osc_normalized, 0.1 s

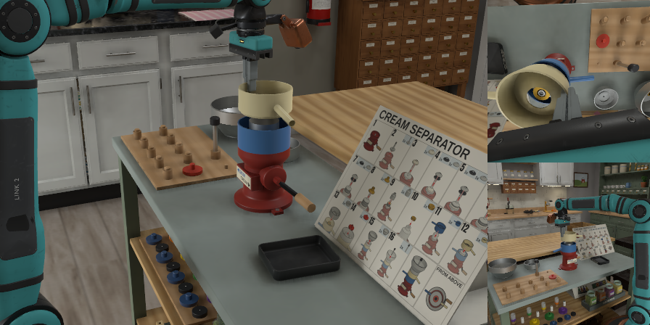R 606 283 274, 0 0 -100, -35 94 0, 1. Base. Camera 255 -1056 646, 22 90 -38, 97 -24 0

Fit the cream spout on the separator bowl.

[-0.008, 0.000, -0.037, 0.000, 0.000, 0.000, 1.00, 0.000, 0.000, 0.000]
